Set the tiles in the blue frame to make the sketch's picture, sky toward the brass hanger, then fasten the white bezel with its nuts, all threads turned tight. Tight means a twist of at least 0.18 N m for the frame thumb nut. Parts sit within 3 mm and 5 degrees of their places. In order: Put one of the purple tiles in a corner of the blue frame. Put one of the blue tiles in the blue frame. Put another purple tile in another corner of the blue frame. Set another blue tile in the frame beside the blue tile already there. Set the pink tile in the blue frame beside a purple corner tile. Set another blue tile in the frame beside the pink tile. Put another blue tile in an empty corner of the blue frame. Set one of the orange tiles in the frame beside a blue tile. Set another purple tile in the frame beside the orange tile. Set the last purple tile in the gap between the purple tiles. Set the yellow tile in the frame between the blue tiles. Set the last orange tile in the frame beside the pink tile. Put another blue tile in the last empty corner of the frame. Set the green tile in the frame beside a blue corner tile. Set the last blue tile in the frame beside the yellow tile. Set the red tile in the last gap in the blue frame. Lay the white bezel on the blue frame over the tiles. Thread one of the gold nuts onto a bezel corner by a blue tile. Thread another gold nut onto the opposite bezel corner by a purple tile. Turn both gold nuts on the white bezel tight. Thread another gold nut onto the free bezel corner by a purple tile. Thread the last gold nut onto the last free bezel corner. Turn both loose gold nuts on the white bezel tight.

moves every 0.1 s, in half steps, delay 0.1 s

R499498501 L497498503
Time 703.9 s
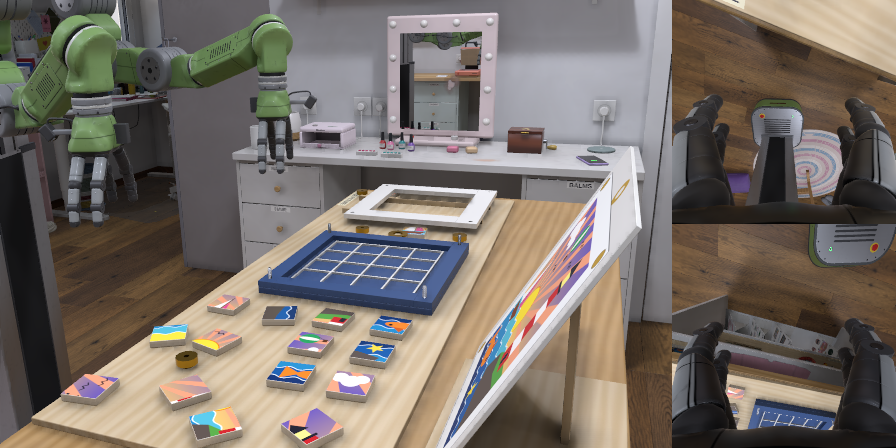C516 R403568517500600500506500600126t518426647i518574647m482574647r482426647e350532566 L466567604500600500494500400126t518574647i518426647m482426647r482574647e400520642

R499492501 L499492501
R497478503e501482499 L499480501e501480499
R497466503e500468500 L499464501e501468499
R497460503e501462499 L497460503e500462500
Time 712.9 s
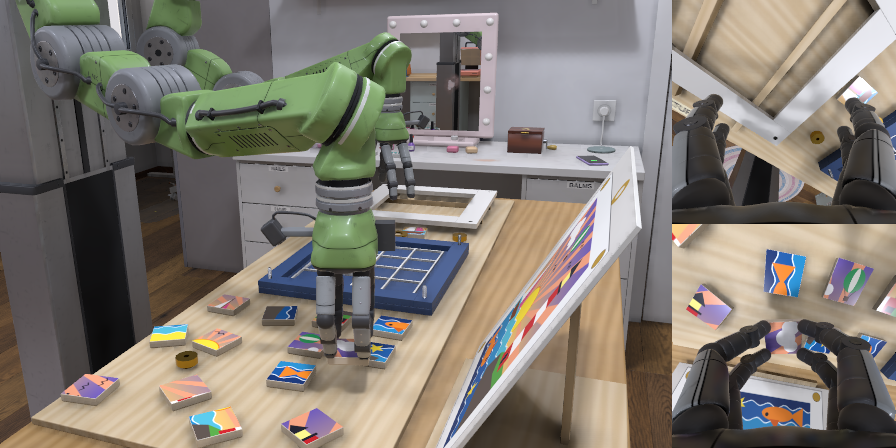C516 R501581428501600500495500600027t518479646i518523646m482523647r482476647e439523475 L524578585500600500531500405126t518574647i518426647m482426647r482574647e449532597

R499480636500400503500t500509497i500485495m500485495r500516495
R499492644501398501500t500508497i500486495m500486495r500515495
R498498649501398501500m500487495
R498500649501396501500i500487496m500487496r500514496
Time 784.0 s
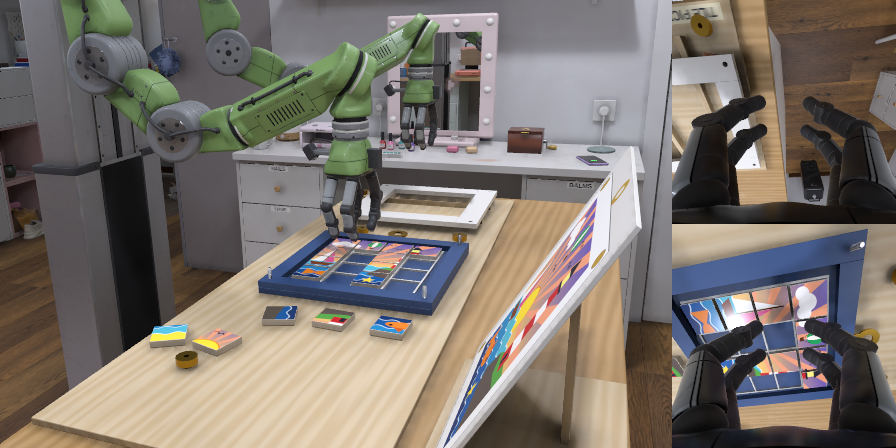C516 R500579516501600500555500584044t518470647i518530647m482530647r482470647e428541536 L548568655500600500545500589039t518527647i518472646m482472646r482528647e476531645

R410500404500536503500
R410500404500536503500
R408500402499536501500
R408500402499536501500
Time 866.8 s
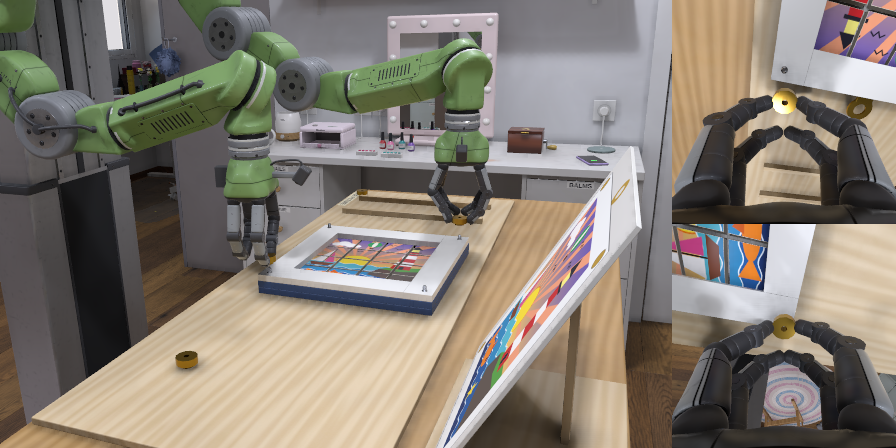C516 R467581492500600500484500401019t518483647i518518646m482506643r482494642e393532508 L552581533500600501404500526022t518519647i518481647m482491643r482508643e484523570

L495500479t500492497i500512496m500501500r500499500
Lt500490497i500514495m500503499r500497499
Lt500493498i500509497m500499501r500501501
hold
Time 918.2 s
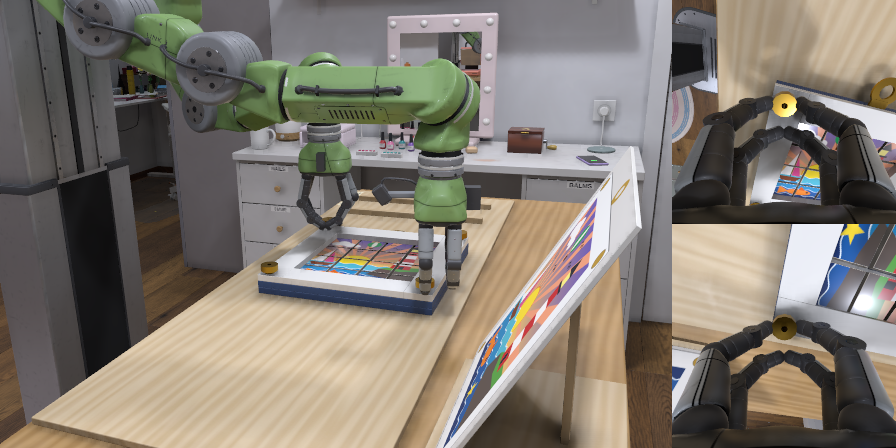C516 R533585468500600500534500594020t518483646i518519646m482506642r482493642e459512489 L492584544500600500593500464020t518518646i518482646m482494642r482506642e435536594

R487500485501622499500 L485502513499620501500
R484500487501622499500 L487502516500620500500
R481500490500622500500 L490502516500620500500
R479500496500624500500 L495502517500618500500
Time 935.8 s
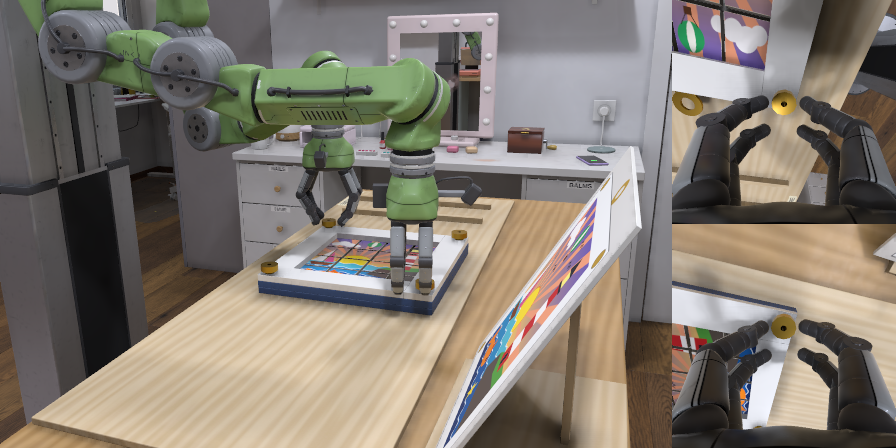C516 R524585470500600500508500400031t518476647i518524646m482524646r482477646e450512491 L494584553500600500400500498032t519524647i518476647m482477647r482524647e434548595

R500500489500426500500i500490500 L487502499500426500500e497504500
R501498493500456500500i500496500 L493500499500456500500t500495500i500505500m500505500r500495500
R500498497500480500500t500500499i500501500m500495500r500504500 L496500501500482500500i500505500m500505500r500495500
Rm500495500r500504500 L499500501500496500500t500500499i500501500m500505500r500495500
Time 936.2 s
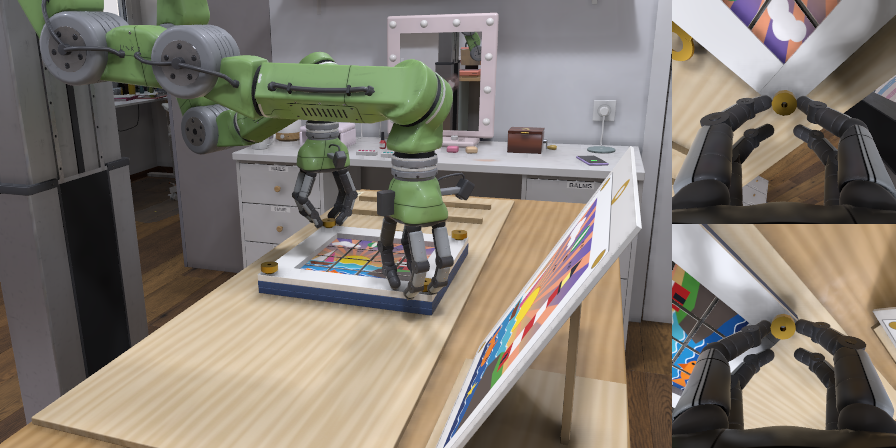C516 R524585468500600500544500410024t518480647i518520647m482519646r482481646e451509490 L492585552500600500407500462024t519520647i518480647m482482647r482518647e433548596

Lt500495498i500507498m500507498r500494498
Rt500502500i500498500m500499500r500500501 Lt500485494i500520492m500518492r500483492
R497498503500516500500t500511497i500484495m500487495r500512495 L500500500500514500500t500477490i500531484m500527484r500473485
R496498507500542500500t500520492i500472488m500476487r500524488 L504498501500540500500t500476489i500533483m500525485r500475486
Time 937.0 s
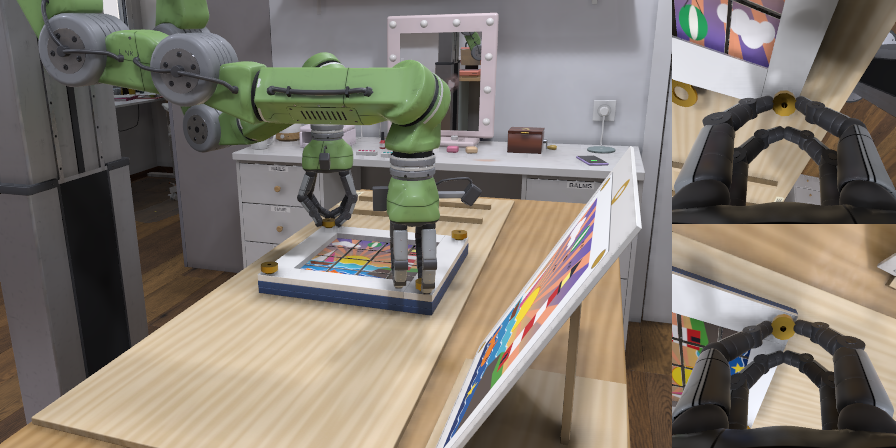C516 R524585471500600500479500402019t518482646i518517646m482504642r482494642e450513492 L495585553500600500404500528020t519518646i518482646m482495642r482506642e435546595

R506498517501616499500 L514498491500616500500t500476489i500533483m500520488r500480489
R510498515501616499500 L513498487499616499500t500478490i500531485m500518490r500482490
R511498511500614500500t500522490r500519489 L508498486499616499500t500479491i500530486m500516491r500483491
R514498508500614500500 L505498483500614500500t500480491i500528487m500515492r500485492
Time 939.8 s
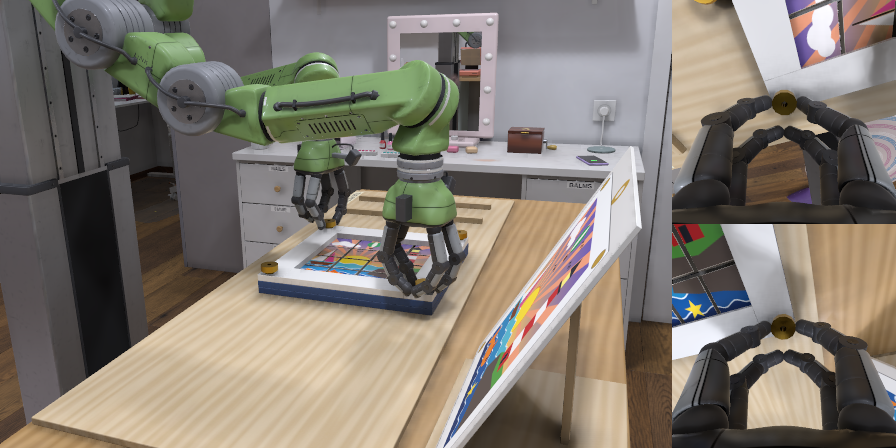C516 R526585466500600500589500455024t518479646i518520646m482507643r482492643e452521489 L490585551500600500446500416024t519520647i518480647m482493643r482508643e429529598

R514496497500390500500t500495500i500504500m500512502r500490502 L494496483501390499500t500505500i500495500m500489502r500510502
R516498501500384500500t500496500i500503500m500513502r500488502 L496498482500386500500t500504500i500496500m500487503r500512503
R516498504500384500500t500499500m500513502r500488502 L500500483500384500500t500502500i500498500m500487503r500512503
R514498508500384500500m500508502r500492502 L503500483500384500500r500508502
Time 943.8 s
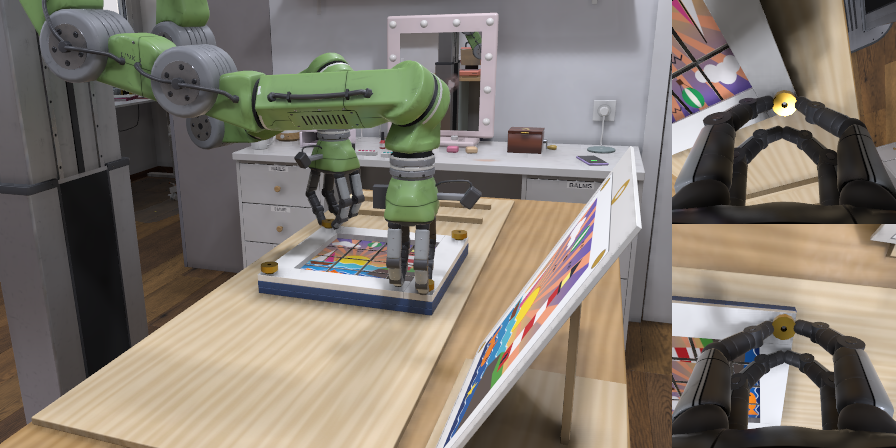C516 R524585472500600500456500410018t518483646i518518646m482505642r482495642e449517493 L498585551500600501447499585020t518518646i518482646m482494642r482504642e437545593

R509498514500614500500 L504498482500614500500t500479491i500531485m500518490r500483490
R511498511500614500500 L498498482500614500500i500530485r500483491
R514498508500614500500t500522490i500469484m500483490r500517490 L496498482499612501500m500517491
R514498505501616499500t500521490i500470485m500483491r500516491 L491500483499612501500i500529486r500484491
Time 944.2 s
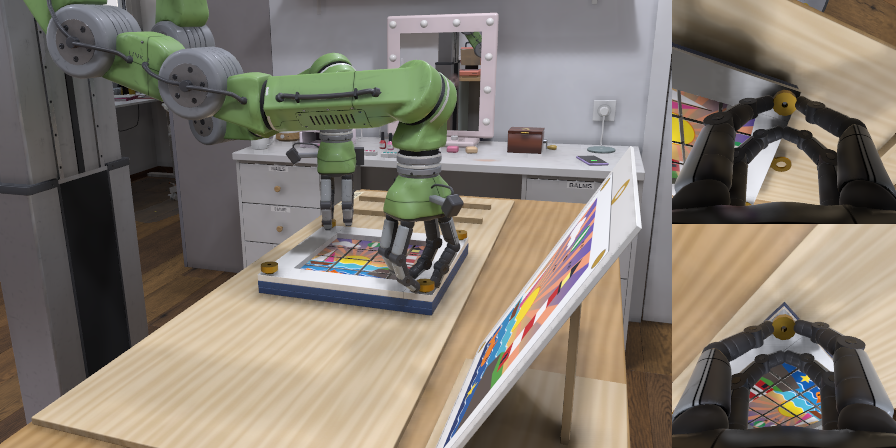C516 R527585474499600500404499473018t518483646i518518646m482505642r482495642e452517493 L498585547500600501527500596020t518518646i518483646m482494642r482504642e439542592

R514498503500614497500t501520491i500471486m500484492r500515492 L490498485499614499500
R514498497499614499500m500485492 L484498487499614499500t500479492i500528487m500516492r500484492
R514498494500614500500e514494497 L483500489500614500500e493482502
R511498491500616500500i500472487r500514492 L482500493500614500500t500480491m500515492r500485492
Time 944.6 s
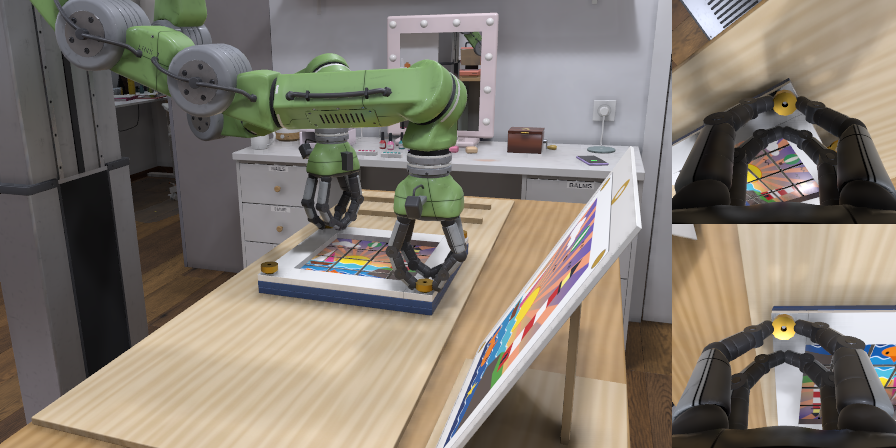C516 R531585474500600500415500553018t519483646i518518646m482505642r482495642e456516493 L496585544500600500589500545020t519518647i518482646m482494643r482504642e437540592

R510498487500616500500 L480500497500612500500t500481491i500527487r500486492
R505498486500614500500 L480500500500612500500t500482492i500525488m500513493r500487493
R503498486500614497500t500519492m500486493r500514493 L480500503500614500500i500524489m500512494r500488494
R500498483500614497500 L482500507499614501500t499482493
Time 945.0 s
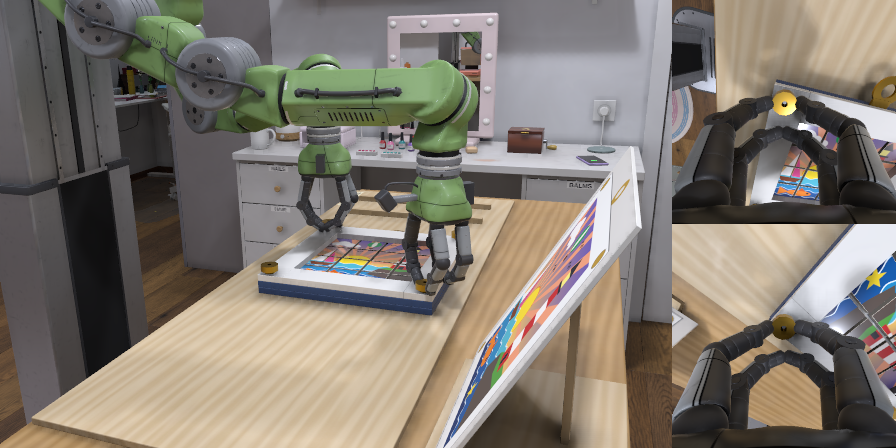C516 R533585471500600500483500599018t519483646i518518646m482505642r482495642e458514491 L492585544500600500593500464020t519518646i518482646m482493643r482504642e434537594

R496498485500614500500 L483500512499612501500i500525489m500513494
R493498485500616500500i501473488r500513493 L487500513500602500500
R490498485500614500500t500519492 L492500514501590499500
R489498489500604500500i501474488m500487493 L495500514500576500500
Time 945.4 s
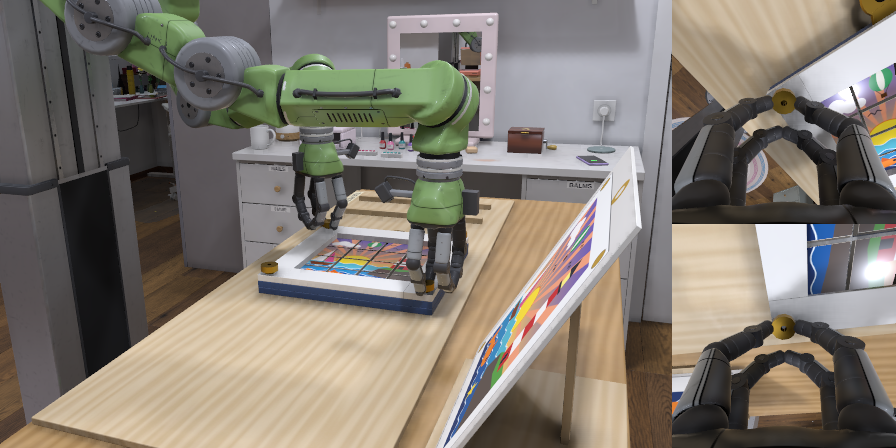C516 R532585467500600500561500579019t518483646i518518646m482505642r482495642e458514489 L489585546500600500545500411019t519517646i518482646m482493643r482504643e432534596

R489498492500590500500i501474488 L494500511500562500500t500485493i500523490m500512494r500489494
R487500496500576500500 L496500510500548500500t499485494m500511495r500490495
R489498497499564499500t501519492i501474489m500488494r500512494 L496500507500538500500i500522491m500510495
R490500499499550499500 L499500504500522500500
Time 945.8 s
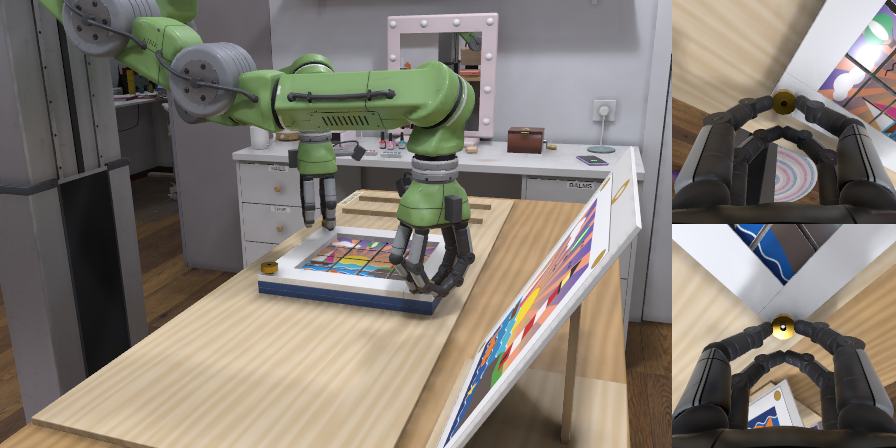C516 R530585465500600499594500533018t517483646i518517646m482506642r482495642e456516488 L489585548500600500509500400020t520518646i518482646m482493643r482504643e430533597

R490500504501538499500
R493500507503522500500t502517493i500477490r500511495
Rt502516493m500489495r500510495
Ri500478490m500490495
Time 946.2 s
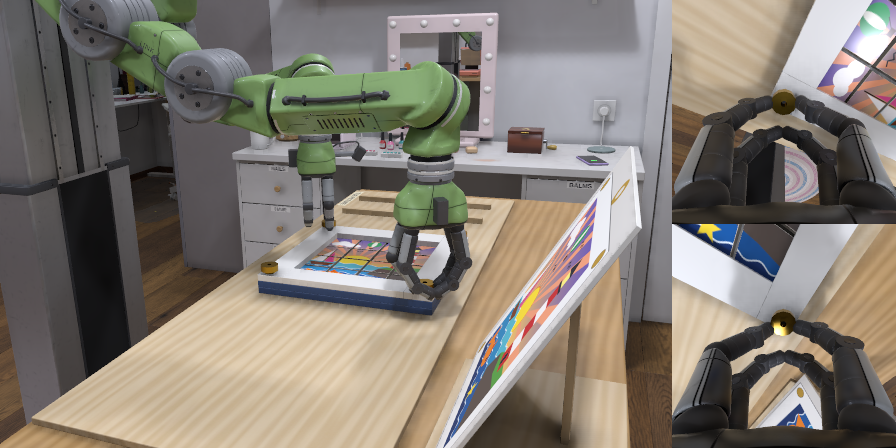C516 R529585464500600500599500516017t517483646i518517646m482506642r482494642e455517488 L489585548500600500507500400020t520517646i518481646m482493643r482504643e430533597

Rt502515494i500479491m500491496r500509496
Rt501511496i500484494m500493497r500507497
R497498511t500504499i500494498m500497499r500502499 Li501523491
Rt500499500i500501500m500501500r500499500 Li501523491
Ri500501500r500499500 Li502523491
R497500509t501498500i500501500m500502500r500499500 Lt499485494i502523491
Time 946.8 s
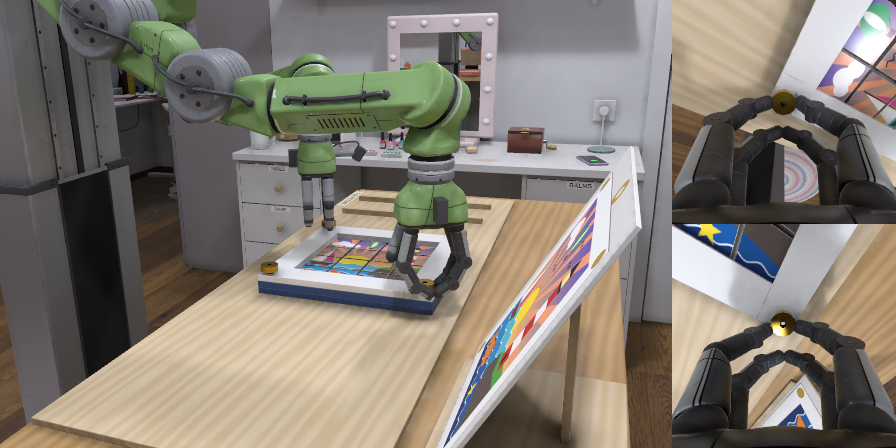C516 R529585465500600500599500516022t516481647i518519646m482507643r482493643e455517488 L489585548500600500507500400020t520518646i518481647m482493643r482504643e430533597

Ri500502500m500502500r500498500 Li502523491r500491495
R499498504500496500500t501496500i500505500m500508501r500492501 Li502522491
R502496507500476500500t501495499i500506499m500512502r500488502 Li502522491
R504496510499452499500t502494499i500504500m500512503r500488503 Lt498485494i502522491
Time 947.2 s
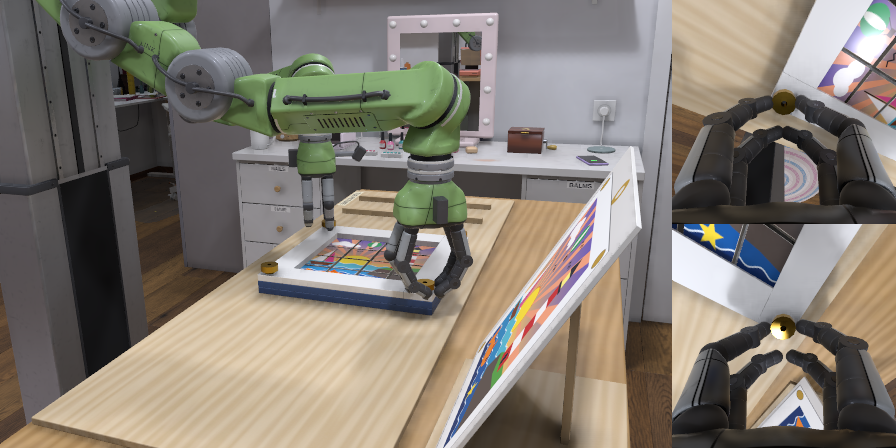C516 R529585466500600501597500523030t517477647i518523646m482514644r482487644e455517489 L489585548500600500507500400020t520518646i518482647m482493643r482504643e430533597

R509498511499428499500t501499499i500501500m500509502r500491502 Li502523491r500490495
R509500508499414501500t501503501i500498501m500501502r500499502 Li502523491m500511495
R507498507499424501500t500510500i500492500m500497501r500503501 Lt498484494i502523491
R504498507500446500500t500510501i500490501m500497501r500503501 Li503523491
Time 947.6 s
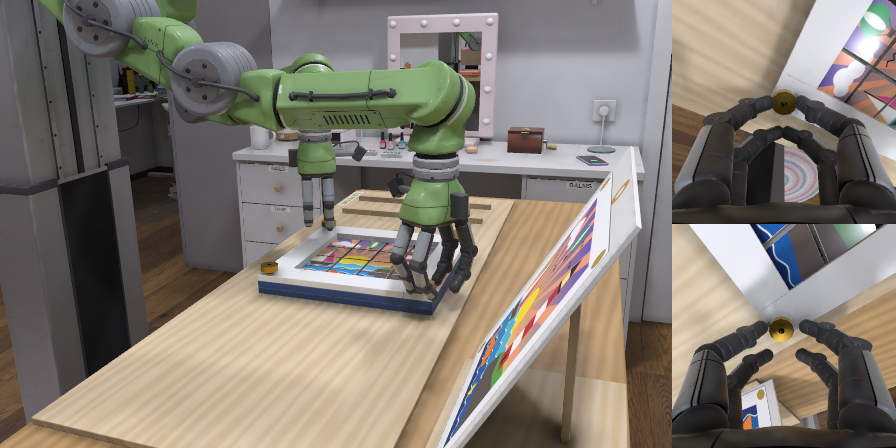C516 R531585468500600500571500570028t518478647i518522647m482520646r482480646e457515489 L489585548500600500507500400020t519518647i518482647m482493643r482504643e430533597

R500500506500470500500t500501500i500495500m500495500r500505500 Li503523491
Rt500502499i500498500m500498500r500501500 Li503523491
Rt500511495i500488494m500488495r500512495 Lt499485494i503522491m500510495
Rt500520492i500477489m500477489r500523489 Li503522491r500491495
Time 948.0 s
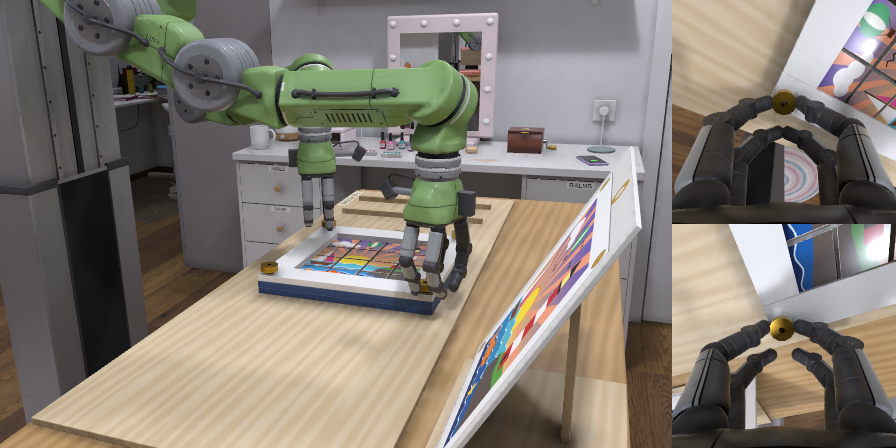C516 R532585468500600500561500579021t519480647i518517647m482515646r482485646e458514489 L489585548500600500507500400020t519518647i518482647m482493643r482504643e430533597

Rt500526488i500468483m500470483r500530483 Li503522491
R499498501501502499500m500479488r500522488 Li503522491
R499496501501506499500t500525488 Li503522491
R499496501500510500500t500525489m500481490r500519490 Li503522491
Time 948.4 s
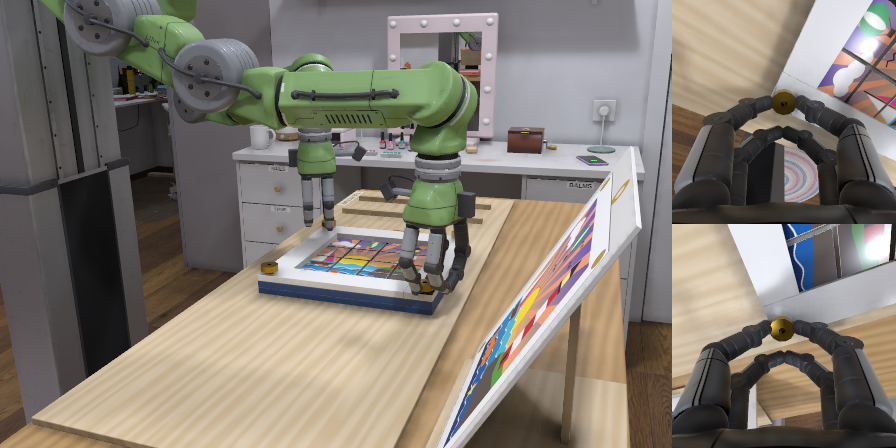C516 R532585468500600500563500578018t519481646i518516646m482505641r482495642e458514489 L489585548500600500507500400020t520518647i518482647m482493643r482505642e430533597

R499496501500512500500 Li504522491
R499496501500516500500 Li504522491r500490495
R497496500499518499500t500524490i500470485m500482490r500518490 Li504522491
R497496500499520499500 L499500501500504500500i504522491
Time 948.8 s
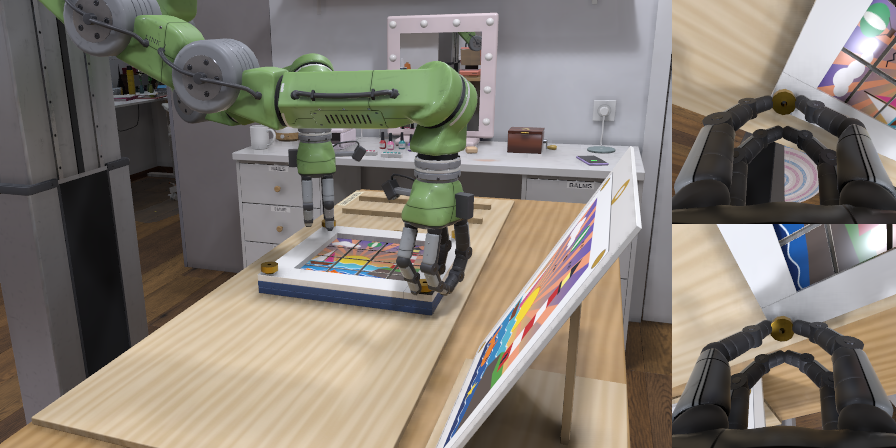C516 R531585468500600500571500571018t518482646i518516646m482505642r482495642e457515489 L489585548500600500507500400020t520518647i518482647m482493643r482505642e430533597

R497496500500520500500t500523490i500471486m500483491r500517491 L499500501500506500500i504522491
R497498500501522499500t500522490i500473486m500484491r500516491 L499500501500508500500i504522491
R497498500501522499500i500474487m500485492r500515492 L499500501500508500500i504522491
R496498501500520500500t501521491i500474488m500486492 L499500501500508500500i504522491
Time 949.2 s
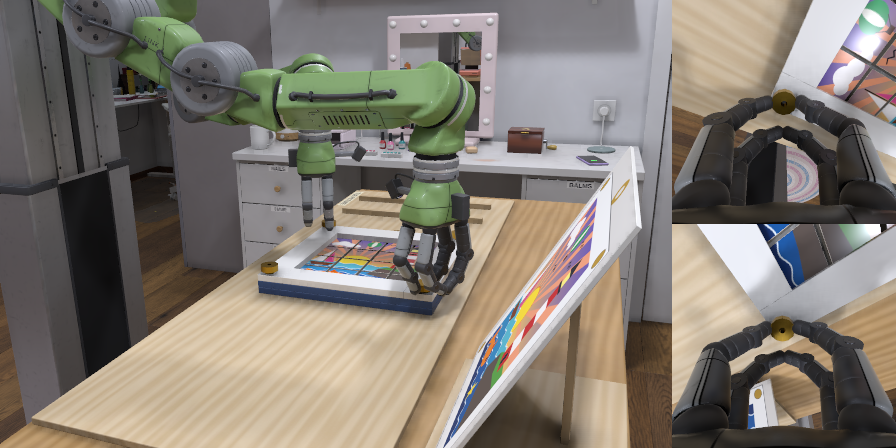C516 R531585467500600500580500561018t517481647i518516646m482505642r482495642e457515489 L489585548500600500503500400020t520518647i518481647m482493643r482505642e430533597

R499498501500516500500i500475488m500486493r500514493 Li505522491
R499498501500514500500 L499500501500506500500i505523491
R497498503500514500500 L500500503500508500500t498484493i505523491
R497498503500512500500 L500500503500508500500i505523490
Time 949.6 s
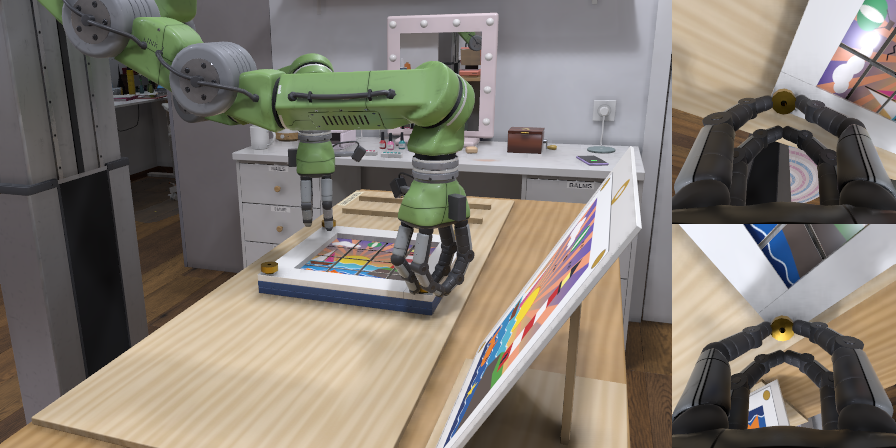C516 R531585467500600500585500553019t517481647i518516646m482505642r482495642e457515489 L489585548500600500500500400021t520518647i518481647m482493643r482505642e430532598

L500500503500506500500i505523490
Li505523490
R500498503500504500500t502520492i499475489m500487493r500513493 Li505523491m500511495r500489495
Li505524490m500512494r500489494
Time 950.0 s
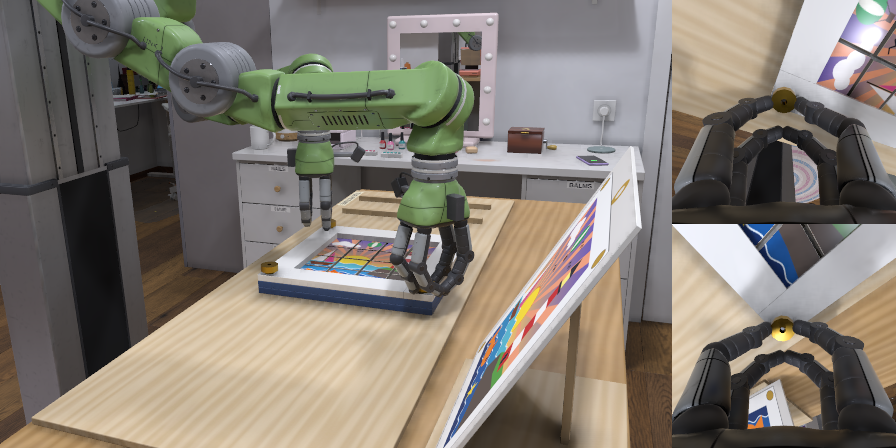C516 R531585467500600499586500551019t517481647i518516646m482505642r482495642e457515489 L488585548500600500497500400019t518517646i518482646m482493643r482505642e430532598

Ri499476489 Lt500484493i505524490r500488494
Rt501516494i499481492m500490495r500510495 Lt500488495i503518493m500509496r500491496
Rt500505498i500493498m500497498r500504498 Lt500496499i501506498m500503499r500497499
R497496503t500499500i500501500m500501500r500499500 Lt500501500i500499500m500499500r500501500
R497494503t500499500m500501500r500499500 L503496500t500501500i500499500m500499500r500501500
R499492501t501499500i500502500m500501500r500498500 L501492501t500502500i500499500m500498500r500502500
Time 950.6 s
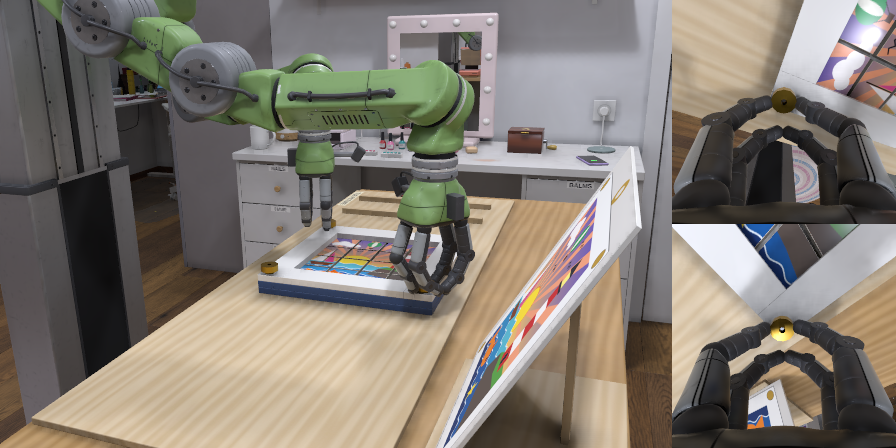C516 R530585467500600500586500550023t517478647i518518646m482507643r482493643e457516489 L489585548500600500497500400024t518519647i518479647m482492643r482506643e430532598

R499482501t500499500i500502500m500502500r500498500 L501482501t500502500i500499500m500498500r500502500
R494466500500502500500t500499499 L507462507500498500500
R477436497501508499500t501494499i500508500m500513502r500487502 L548400530500484500500t500507500i500493500m500488502r500514502
R453414494500516500500t501488499i500513500m500520503r500480503 L595350557500468500500t500512500i500488500m500481503r500521503
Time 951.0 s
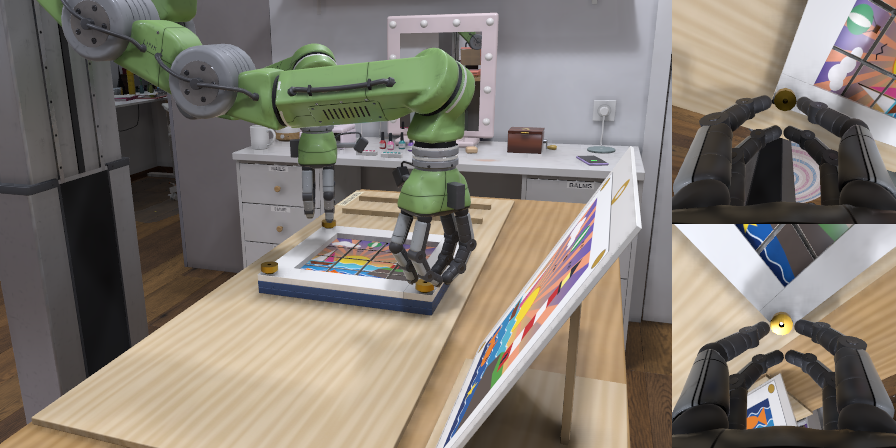C516 R529578467500600500588500548028t517476647i518521646m482511643r482490643e455517489 L493575551500600500501500400029t518522647i518478647m482488644r482510643e433528596

R418402484500524500500t501490500i500512500m500521503r500479503 L620384569500458500500m500480503r500522503
R388408477500530503500t501495500m500515502r500485502 L615454568501458501500r500515502
R375444476501534504500 L573494546503474500500m500492501r500508501
R381478476501532504500 L529498519501490499500m500496500
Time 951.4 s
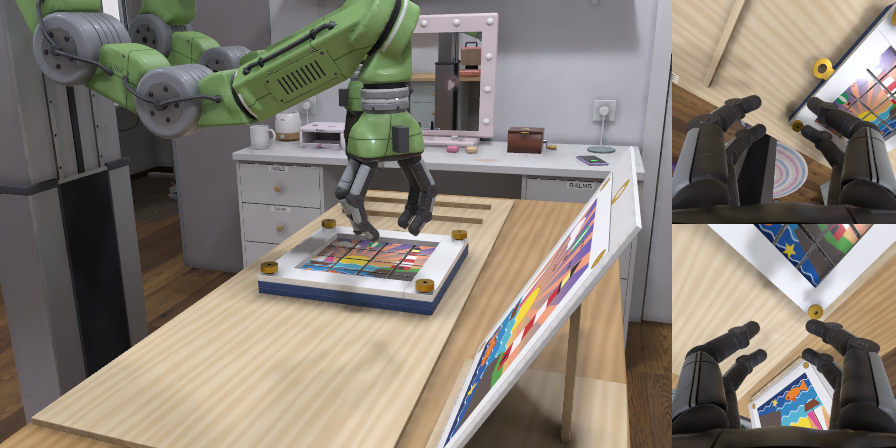C516 R509560463502600499596499529049t518467647i518532646m482531646r482469646e440524489 L515560563499600500527500404050t518533647i518467647m482469647r482531647e447519592

R404498481501528504500i500501500 Lr500502500
R433500485501522504500m500501500r500499500
R467502493501512504500
R490502499500504503500
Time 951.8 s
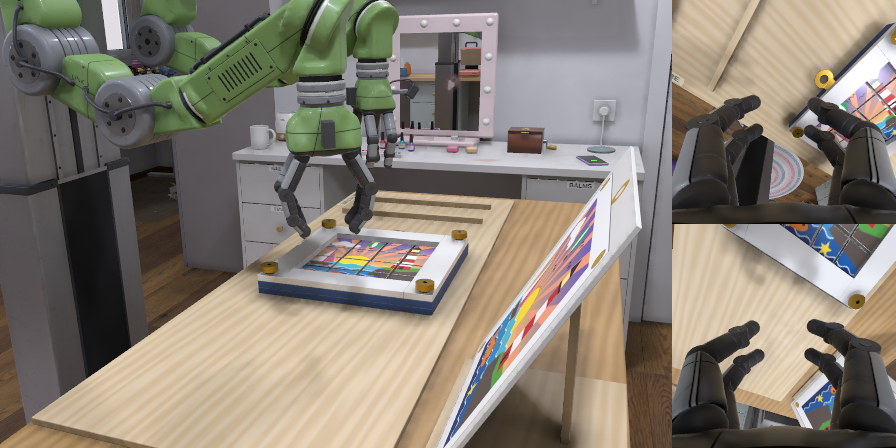C516 R494560460501600500599499514050t519467647i518533646m482532646r482468646e429526490 L515560563500600500528500404050t518533647i518467647m482467647r482533647e447519592

hold
hold
hold
hold
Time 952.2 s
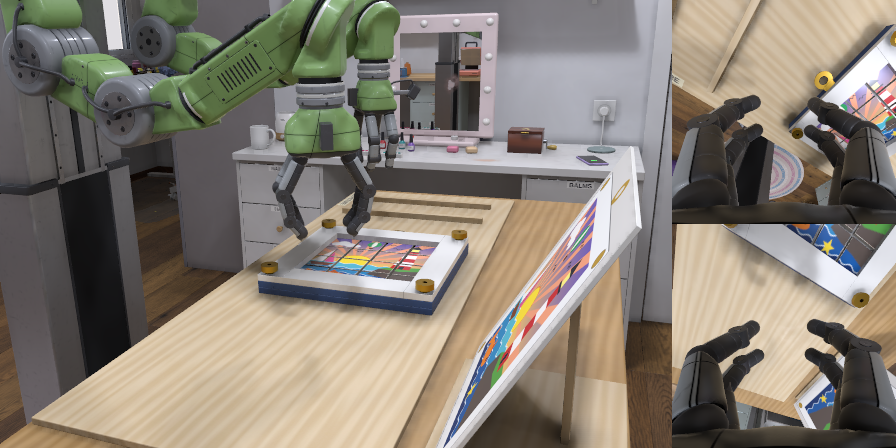C516 R495560459500600500599500514050t519467647i518533646m482532646r482468646e429525490 L516560563500600500528500404050t518533647i518467647m482467647r482533647e447519592

hold
hold
hold
hold
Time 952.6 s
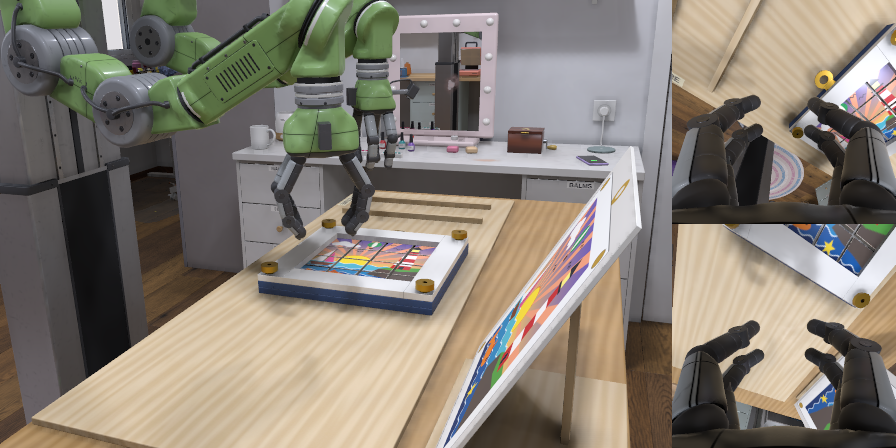C516 R494560460500600500599500514050t519467647i518533646m482532646r482468646e429525490 L515560563500600500528500404050t518533647i518467647m482467647r482533647e447519592

hold
hold
hold
hold
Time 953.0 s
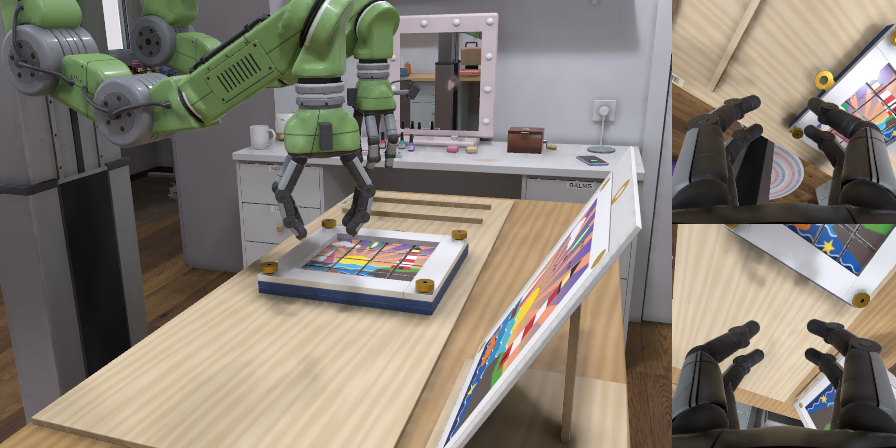C516 R494560460500600500599500514050t519467647i518533646m482532646r482468646e429525490 L516560563500600500528500404050t518533647i518467647m482467647r482533647e447519592

hold
R497498500
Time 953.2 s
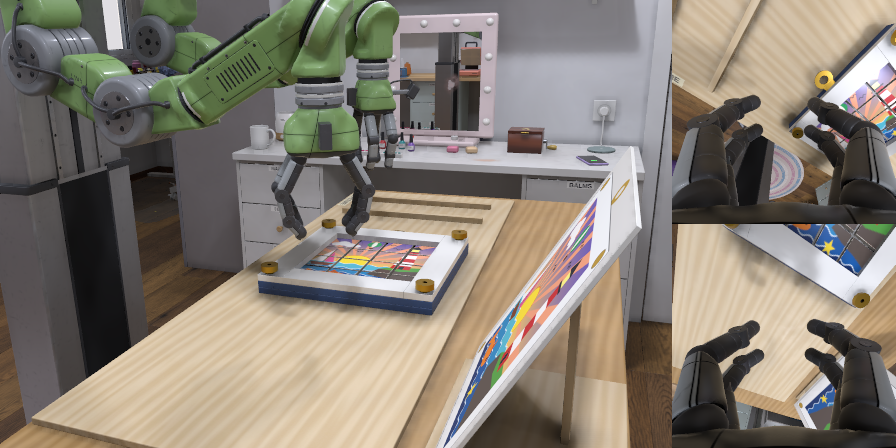C516 R494560460500600500599500514050t519467647i518533646m482532646r482468646e429525490 L515560563500600500528500404050t518533647i518467647m482467647r482533647e447519592

done
